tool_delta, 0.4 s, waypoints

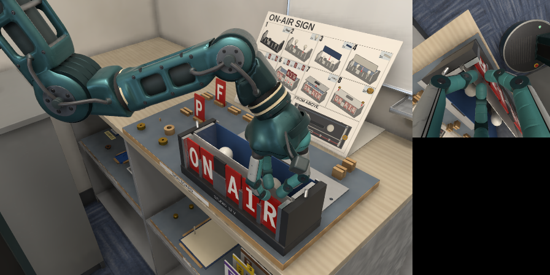R 89 410 431, -2 100 -2, -93 -1 37, 14, tips 0 -15 152, 13 8 153, -13 8 153. Base. Camera 555, -3 57 82, 100 6 0

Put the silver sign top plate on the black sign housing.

R483502472518495500538t500481500i517510500m483509500 B499500500
